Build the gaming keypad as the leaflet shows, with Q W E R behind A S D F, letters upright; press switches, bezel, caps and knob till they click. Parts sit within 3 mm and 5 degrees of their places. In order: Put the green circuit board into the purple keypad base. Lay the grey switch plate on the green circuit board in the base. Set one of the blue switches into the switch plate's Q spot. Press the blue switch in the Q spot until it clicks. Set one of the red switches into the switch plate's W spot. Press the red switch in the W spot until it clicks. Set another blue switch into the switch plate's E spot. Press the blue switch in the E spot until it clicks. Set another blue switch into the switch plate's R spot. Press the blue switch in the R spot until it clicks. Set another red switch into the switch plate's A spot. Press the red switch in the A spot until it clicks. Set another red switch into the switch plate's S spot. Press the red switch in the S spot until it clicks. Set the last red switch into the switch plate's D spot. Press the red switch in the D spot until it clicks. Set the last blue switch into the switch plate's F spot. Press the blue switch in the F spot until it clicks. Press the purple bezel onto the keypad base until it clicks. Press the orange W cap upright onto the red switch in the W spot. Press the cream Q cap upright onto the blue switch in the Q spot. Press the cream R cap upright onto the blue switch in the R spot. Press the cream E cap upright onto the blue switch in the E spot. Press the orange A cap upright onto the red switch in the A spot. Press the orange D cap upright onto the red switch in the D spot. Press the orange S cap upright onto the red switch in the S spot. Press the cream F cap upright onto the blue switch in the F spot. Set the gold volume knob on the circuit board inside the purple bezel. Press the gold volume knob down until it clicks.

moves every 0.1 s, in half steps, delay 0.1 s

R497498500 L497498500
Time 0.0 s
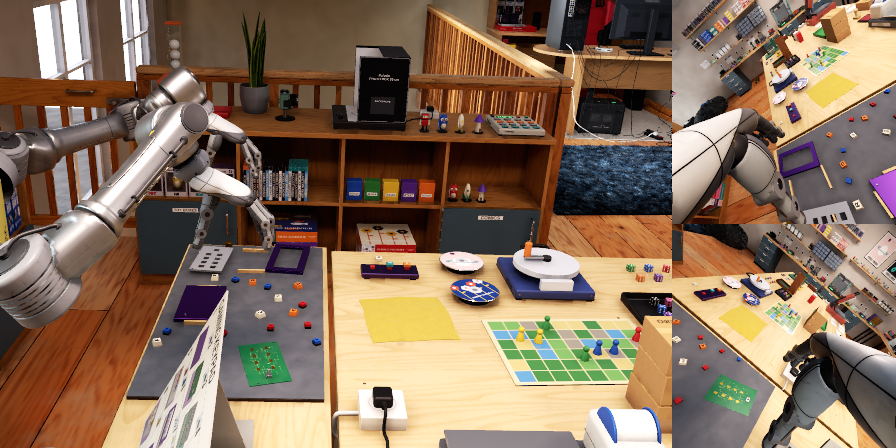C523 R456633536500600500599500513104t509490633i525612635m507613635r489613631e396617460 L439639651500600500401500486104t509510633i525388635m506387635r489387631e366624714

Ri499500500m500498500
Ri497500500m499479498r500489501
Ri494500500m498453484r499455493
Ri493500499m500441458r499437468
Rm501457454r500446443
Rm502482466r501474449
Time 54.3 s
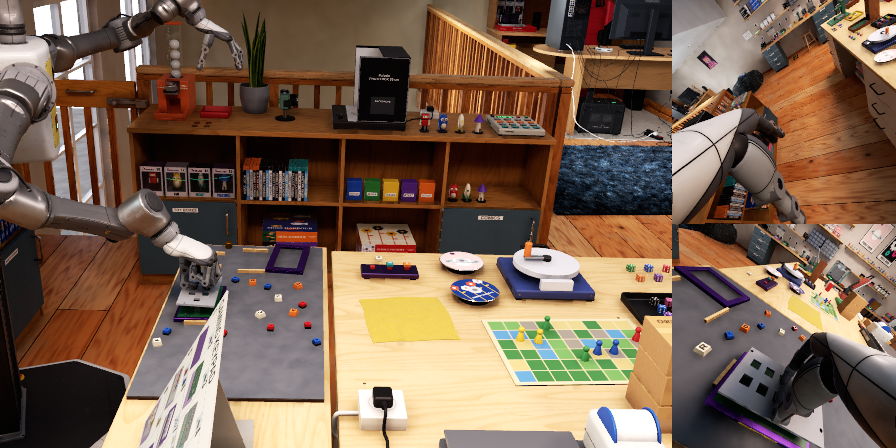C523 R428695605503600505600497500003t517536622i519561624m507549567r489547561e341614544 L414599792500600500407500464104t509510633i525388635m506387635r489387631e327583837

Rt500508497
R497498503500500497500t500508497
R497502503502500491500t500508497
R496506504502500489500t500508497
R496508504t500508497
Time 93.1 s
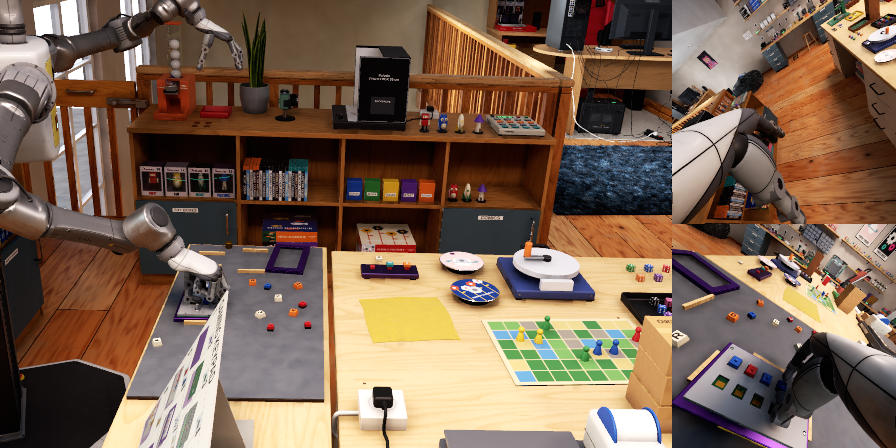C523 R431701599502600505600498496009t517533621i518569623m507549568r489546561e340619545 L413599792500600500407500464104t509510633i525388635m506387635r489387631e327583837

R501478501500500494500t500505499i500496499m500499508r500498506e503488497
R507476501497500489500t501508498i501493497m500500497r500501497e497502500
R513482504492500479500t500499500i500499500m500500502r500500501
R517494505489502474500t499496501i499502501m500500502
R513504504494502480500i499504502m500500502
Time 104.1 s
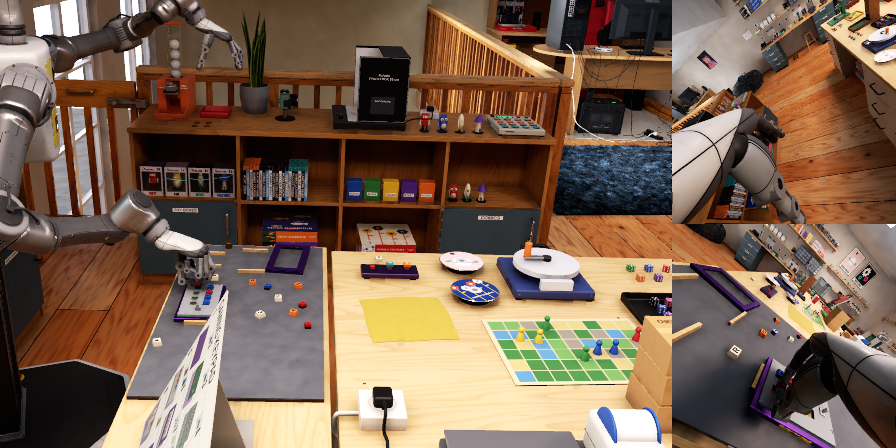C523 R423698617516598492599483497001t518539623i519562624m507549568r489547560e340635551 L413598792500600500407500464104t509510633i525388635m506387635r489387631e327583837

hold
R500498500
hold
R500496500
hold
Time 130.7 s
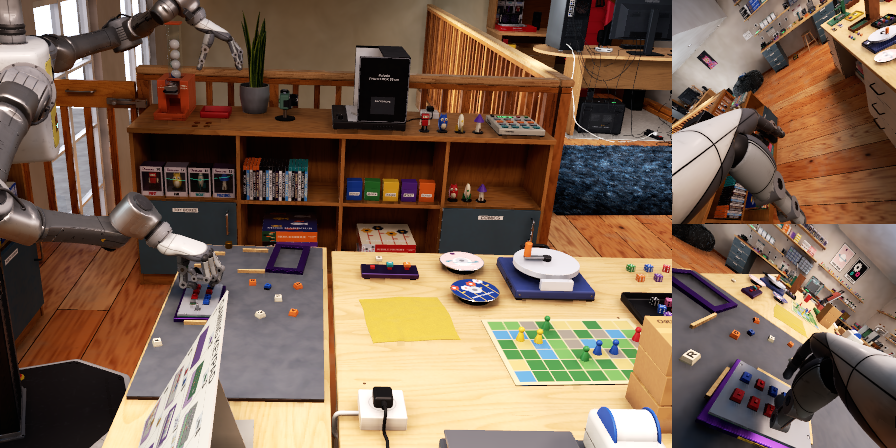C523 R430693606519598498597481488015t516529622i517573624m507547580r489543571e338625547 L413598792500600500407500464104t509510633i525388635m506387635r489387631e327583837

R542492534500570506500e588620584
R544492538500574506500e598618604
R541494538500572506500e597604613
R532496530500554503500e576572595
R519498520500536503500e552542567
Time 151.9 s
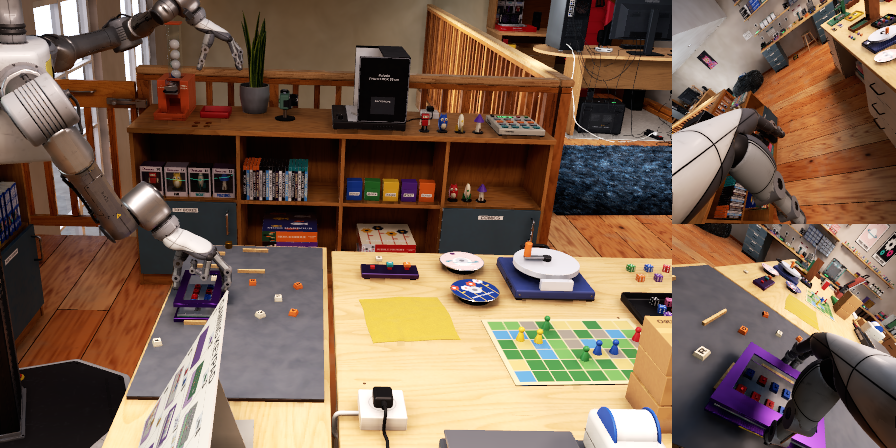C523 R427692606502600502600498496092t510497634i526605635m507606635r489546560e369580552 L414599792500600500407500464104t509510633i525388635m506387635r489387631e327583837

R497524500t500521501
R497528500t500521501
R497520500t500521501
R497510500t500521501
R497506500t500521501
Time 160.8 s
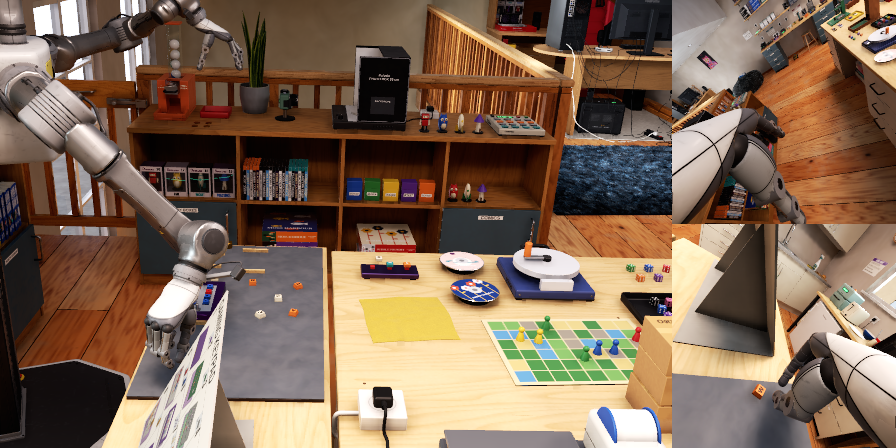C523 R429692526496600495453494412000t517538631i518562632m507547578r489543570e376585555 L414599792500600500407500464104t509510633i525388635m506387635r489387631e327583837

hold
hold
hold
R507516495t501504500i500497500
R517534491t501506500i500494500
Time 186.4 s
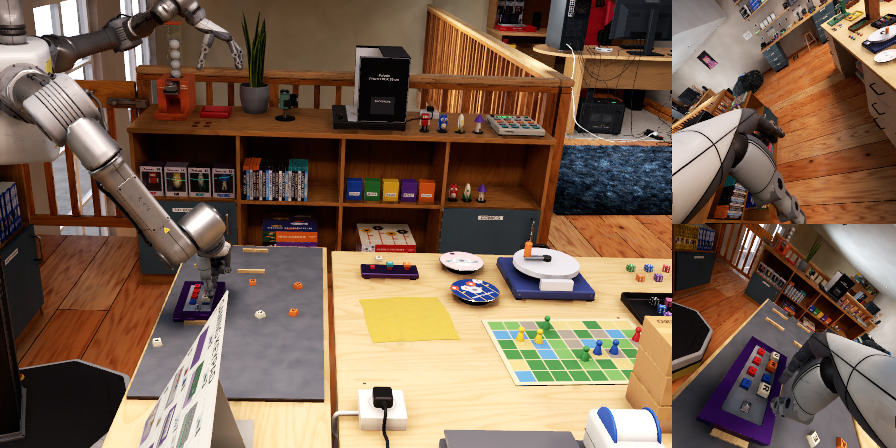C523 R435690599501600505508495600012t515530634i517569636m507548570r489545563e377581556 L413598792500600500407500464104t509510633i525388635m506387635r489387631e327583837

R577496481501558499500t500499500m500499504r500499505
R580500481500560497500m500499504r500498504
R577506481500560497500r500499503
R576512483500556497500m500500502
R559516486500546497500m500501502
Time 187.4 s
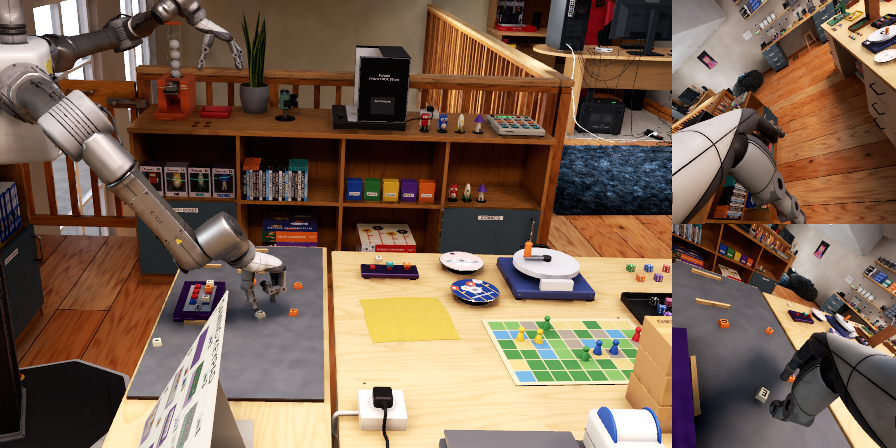C523 R465694592504600505574493567019t515526634i516575636m507547580r489544571e382588558 L414599792500600500407500464104t509510633i525388635m506387635r489387631e327583837

hold
R493508505500500497500t501504500i500496500
R485526513t501505500i500494500
R481534515t501505500i500494500
R489530509499500499500t501504500i500494500
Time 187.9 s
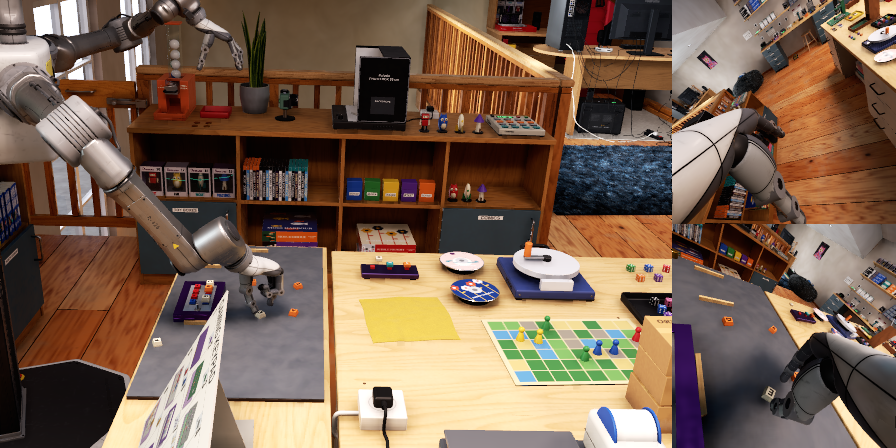C523 R464698594505600505574493567013t515530634i516571636m507547580r489544571e381591558 L414599792500600500407500464104t509510633i525388635m506387635r489387631e327583837

R494520503t501504500i501494500
Rt501504500i501494500
Rt501504500i501494500
Rt500504500i500494500
Rt500501500i500497499
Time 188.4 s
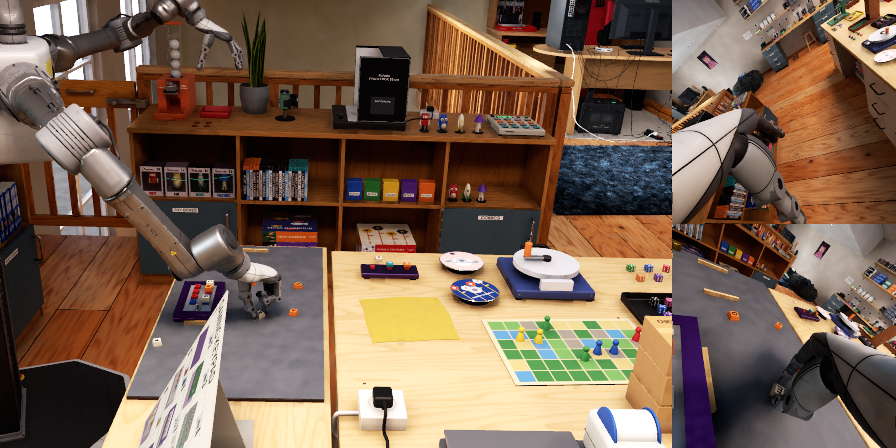C523 R463702594506600504574493567004t516535634i517564636m507547580r489544571e381595557 L413599792500600500407500464104t509510633i525388635m506387635r489387631e327583837

Rt500505498i501493497m500500499r500500499
Rt501510497i502490496m500500496r500500497
Rt501512496i502489496
Rt501512497m500500496r500500497
R499490501t501512497m500500497r500500497
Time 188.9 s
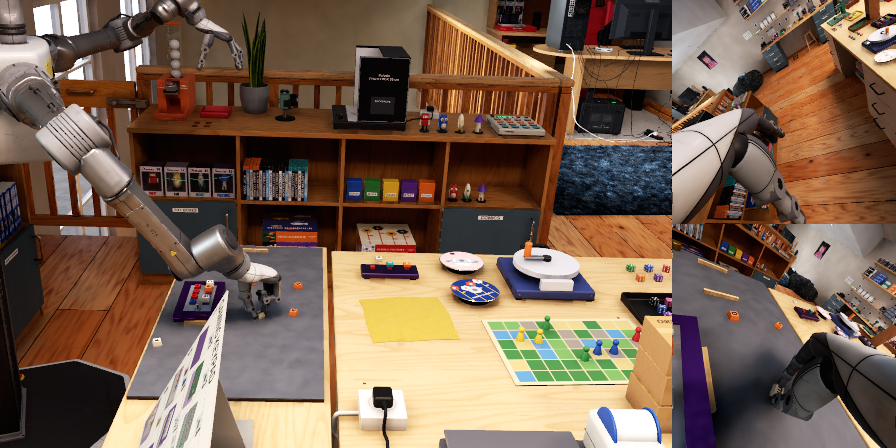C523 R463702594506600504574493567003t516535634i518562635m507547577r489544569e381595557 L414599792500600500407500464104t509510633i525388635m506387635r489387631e327583837

R499476501t501511497m500500497r500500497
R493464505500486500500t501511497m500500497r500500497
R482458508501466499500t501511496m500500497r500501497
R472460510500446500500t501511497m500500497r500501497
R465470511500432500500t501511497m500500497r500501497
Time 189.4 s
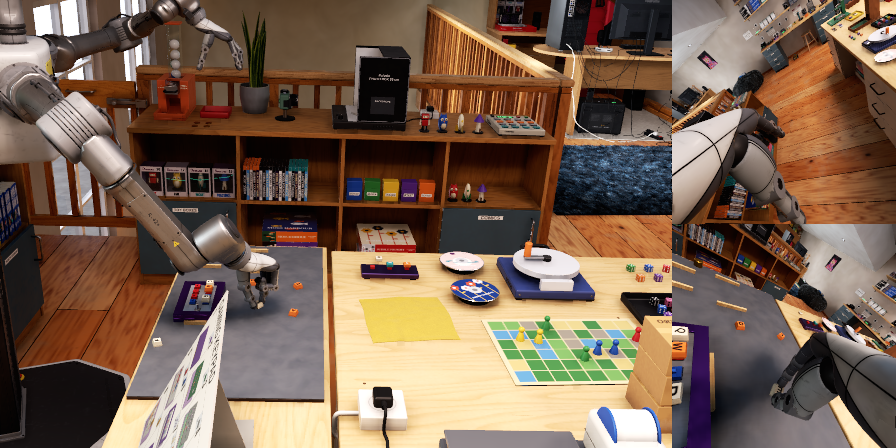C523 R461695595506600505562492578003t516536634i517562635m507547572r489544564e381589558 L413599792500600500407500464104t509510633i525388635m506387635r489387631e327583837

R461480513500426503500t501511497m500500497r500501497
R461486513500424503500t501511497m500501497
R464486513499424501500t501511497r500501499
R462488514499424501500t501511497r500501499e541510532
R462490514500424503500t501511497
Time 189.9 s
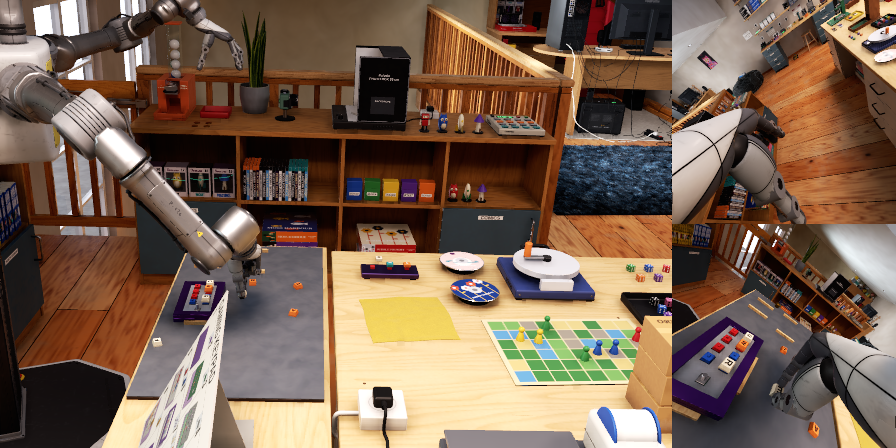C523 R452690598502600507499493600003t516536634i518562635m507548568r489546561e387588562 L414599792500600500407500464104t509510633i525388635m506387635r489387631e327583837

R464492516500424503500t501511497
R465494514499424501500t501511497
R462496514497424503500t501511497
R462496514497424503500t501511497
R462498517499424501500t501511497
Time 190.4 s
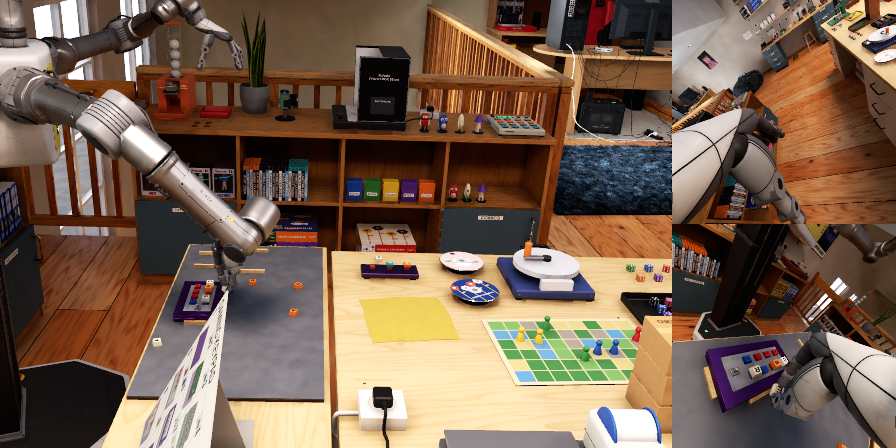C523 R442689602498600506436494576003t516536634i518562635m507548568r489546560e395590569 L414598792500600500407500464104t509510633i525388635m506387635r489387631e327584837

R464498516499424501500t501511497
R462500517499424501500t501511497
R464502516499426501500t501511497e533490535
R465506514499432501500t501512497e530492533
R474510511499446501500t501512497
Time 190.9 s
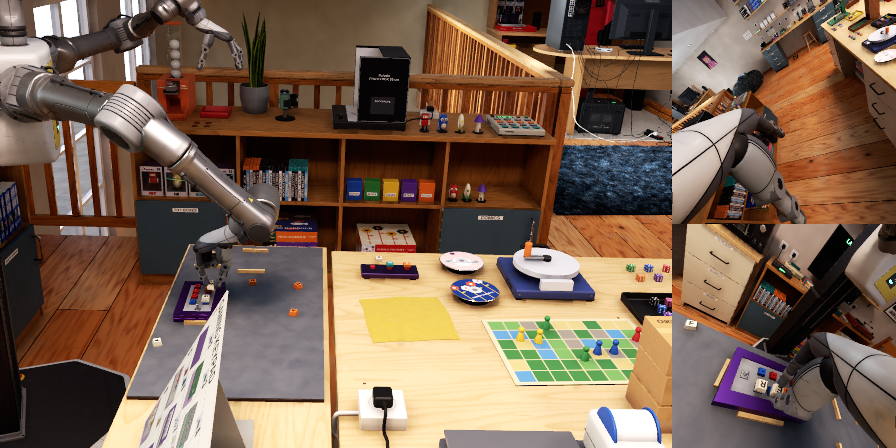C523 R433690605495600503402495519003t516536634i518562635m507548568r489546560e402588575 L414598792500600500407500464104t509510633i525388635m506387635r489387631e327583837

R483518506499468501500t501511497
R492512503499486501500t501511496
R496506502t501511496
Rt501511496
Rt501511497
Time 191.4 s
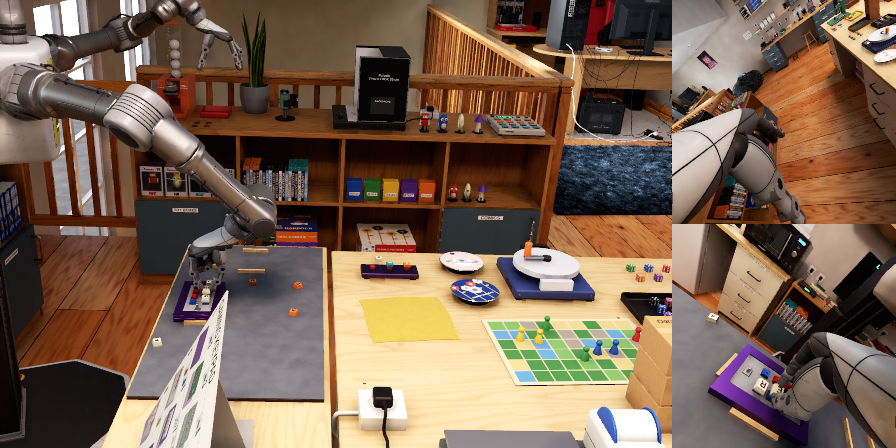C523 R430693606494600501400494498003t516536634i517562635m507548568r489546560e405589579 L414599792500600500407500464104t509510633i525388635m506387635r489387631e327583837

Rt501511497
Rt501511497
R497500503500500497500t501512497
Rt501512497
R499502501499500499500t501511497
R499502501t501511497
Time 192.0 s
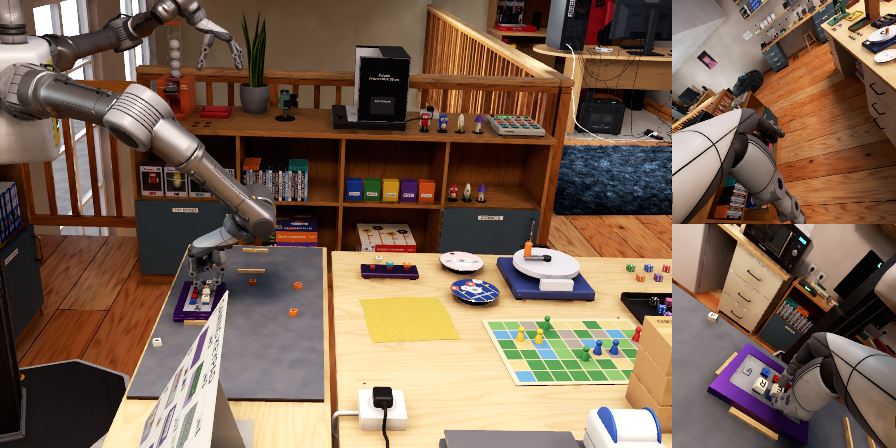C523 R430693606495600501400495499003t516536634i517562635m507548568r489546560e405589578 L414599792500600500407500464104t509510633i525388635m506387635r489387631e327583837

R497504500t501511497
R497504500t501511497
R497504500t501511497
R497502500t501512497
Rt501512497
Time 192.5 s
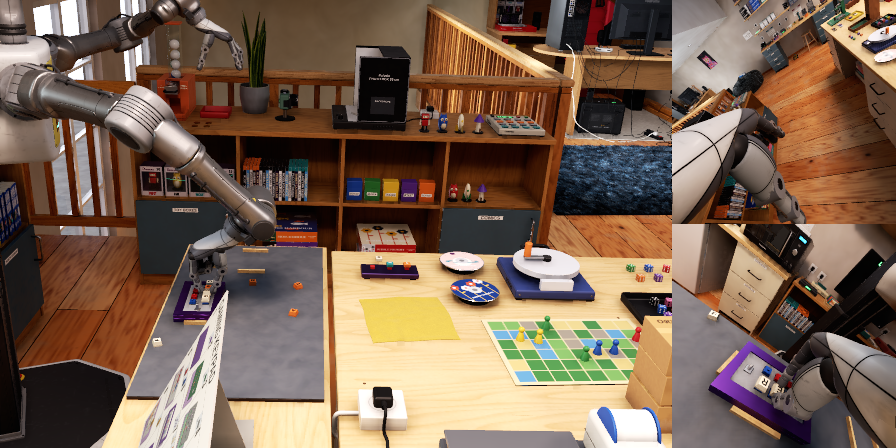C523 R431695606495600500400495499003t516536634i518562635m507548568r489546560e405590579 L414599792500600500407500464104t509510633i525388635m506387635r489387631e327583837

Rt501512496
Rt501512496
Rt501512496
R499502501t501511497
R499506501t501511497
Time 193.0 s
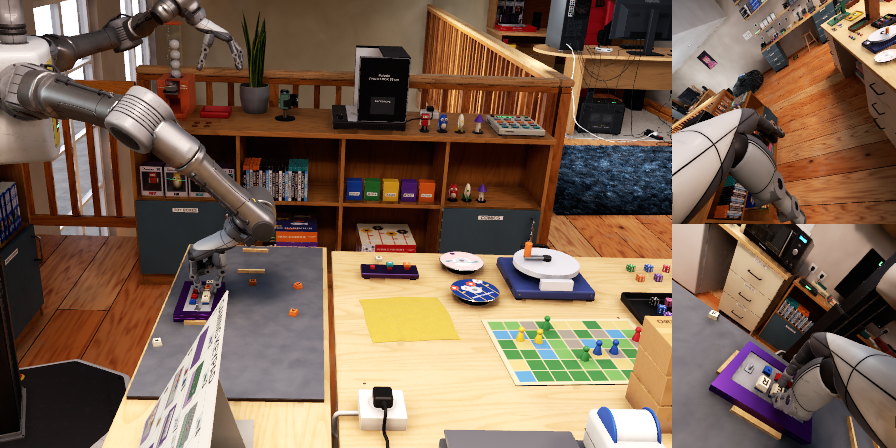C523 R431695606495600500400495499003t516536634i517562635m507548568r489546560e405590579 L414599792500600500407500464104t509510633i525388635m506387635r489387631e327583837

R497510500t500511497
R497514500t501511497
R497516500t500511497
R497516500t500511497
R497518500
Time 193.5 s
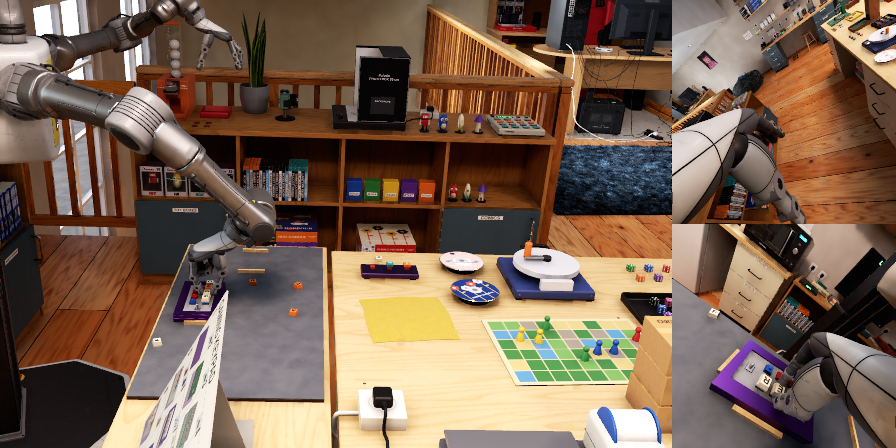C523 R431696606495600500400495499003t516536634i517562635m507548568r489546560e405591579 L413599792500600500407500464104t509510633i525388635m506387635r489387631e327583837

hold
R497512500
R497504500
R497498500
R497494500
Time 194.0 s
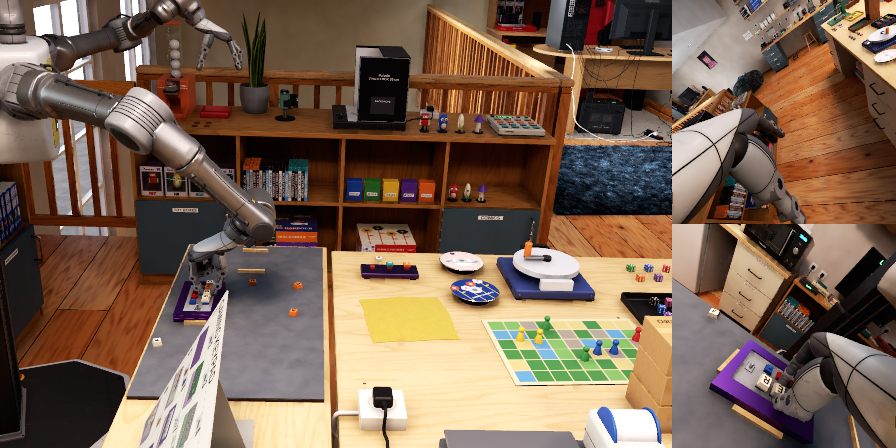C523 R431696606495600500400495499004t516535634i517562635m507548568r489546560e405591579 L413599792500600500407500464104t509510633i525388635m506387635r489387631e327583837

R497492500
hold
hold
hold
R499494501t501506498i501494498
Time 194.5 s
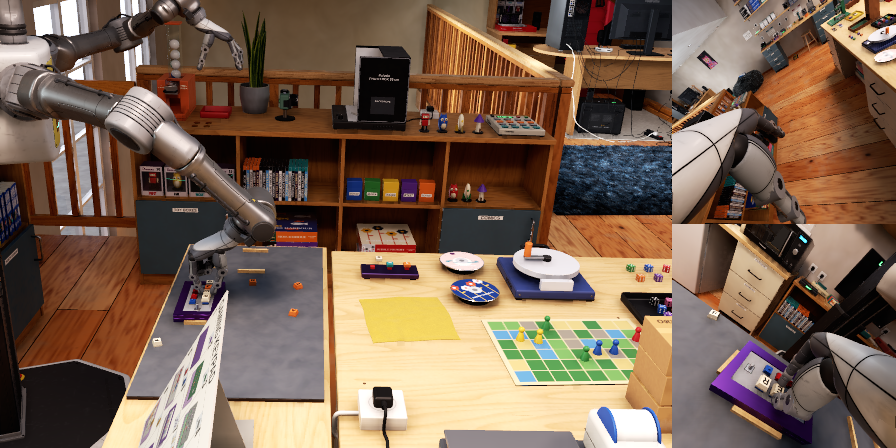C523 R431695606495600500400495499004t516535634i517562635m507548568r489546560e405590579 L414598792500600500407500464104t509510633i525388635m506387635r489387631e327583837

Rt500501500i500501500
R497492503t500499500
R496490502
R497482500500502500500t500499500i500501500
R501476499500508500500t500498500
R513476498500526500500t499495500i499507500m500499504r500498504
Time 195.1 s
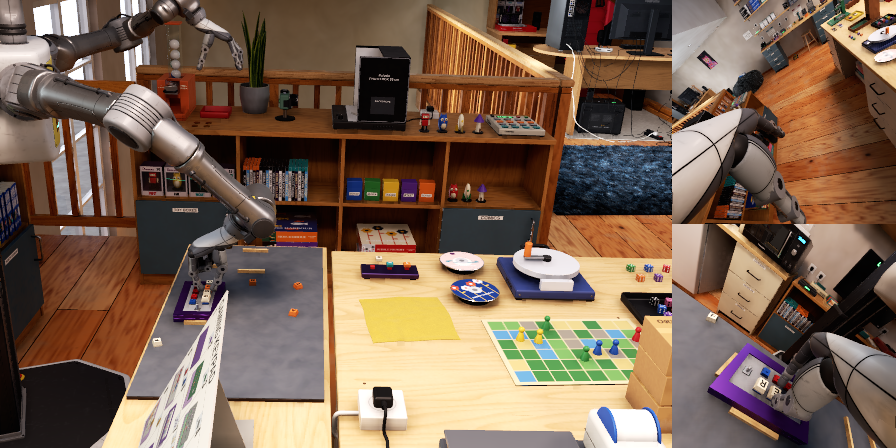C523 R430693606495600500400495499005t516534634i518563635m507548568r489546560e405589578 L413599792500600500407500464104t509510633i525388635m506387635r489387631e327583837

R522482496500546500500t499492500i499510500r500499506
R529486492500564500500i499510500m500499508r500499507
R534490490500574500500m500500506r500499506
R536492490501578499500t500499500r500499505
R536494490501578499500m499500502r500499504
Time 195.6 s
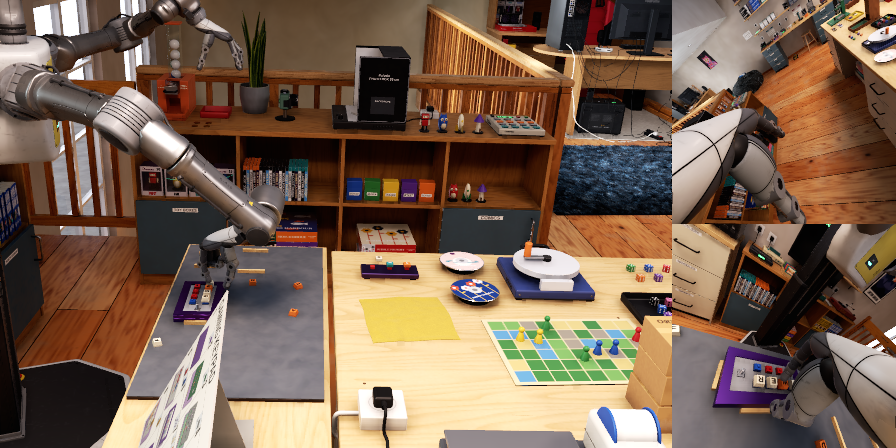C523 R438689605495600503413495549018t515526634i517575635m507547576r489544568e401589574 L414599792500600500407500464104t509510633i525388635m506387635r489387631e327583837

R536494490501580499500m499500502e478500480
R535496491501580499500m500500502
R536496490500580497500m500500502
R534498490500578497500m500500502
R534496490501578499500
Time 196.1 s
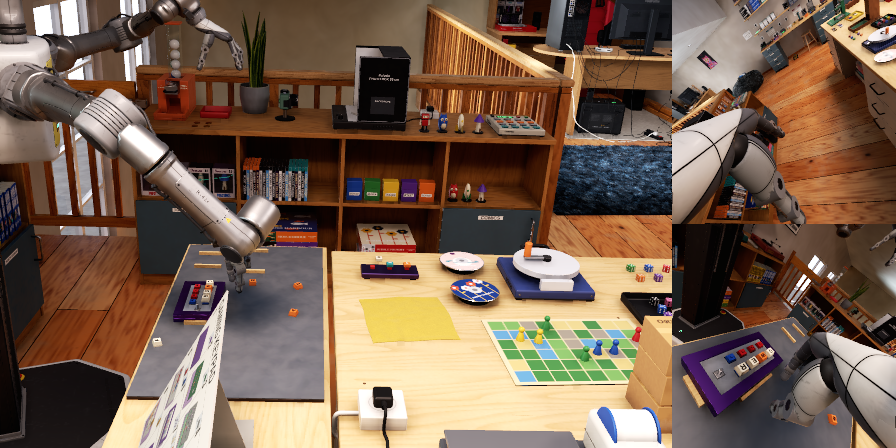C523 R449688602498600505468495594019t515526634i517575635m507547579r489544571e394589568 L414599792500600500407500464104t509510633i525388635m506387635r489387631e327583837

R535498491501578499500
R537498493500578497500
R535498491500580497500
R535498491500580497500
R535500491500580497500
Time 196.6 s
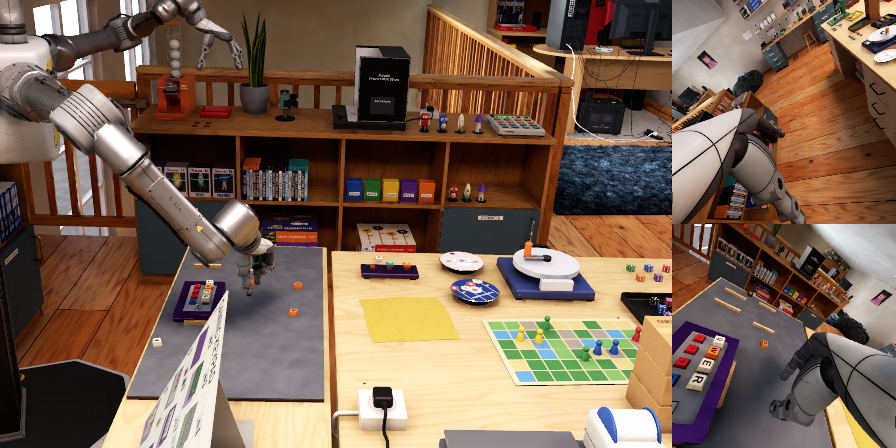C523 R458688600501600505531495595019t515526634i517575635m507547580r489544571e386586561 L414599792500600500407500464104t509510633i525388635m506387635r489387631e327583837

R537502493500580497500
R535502494500578497500
R534502493500578497500
R534504493497578497500
R534506493497580497500
